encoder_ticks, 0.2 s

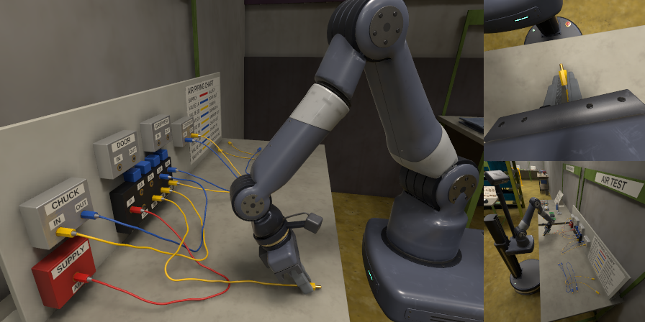R joints -27 43 98 10 69 -169, 319 172 16, -50 -8 -86, -17 99 1, 14. Torso joints 505. Base. Camera 343 639 458, 21 -91 -37, -97 -22 0
1742,2537,3159,2161,2833,127,14,505,0,0,2048

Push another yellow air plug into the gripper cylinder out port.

1742,2536,3160,2161,2833,127,0,505,0,0,2048
